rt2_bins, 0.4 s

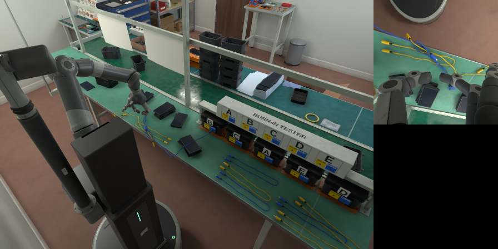R 329 -427 901, 1 -4 -100, 96 29 0, 16, tips 0 -21 158, 30 122 159, 0 18 160, -30 123 158. Base. Camera -714 204 1868, 52 -53 -68, -73 -68 -3

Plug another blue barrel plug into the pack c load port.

0 170 83 106 114 119 186 228 128 128 128 128 128 128 128 128 128 128 128 128 128 128 128
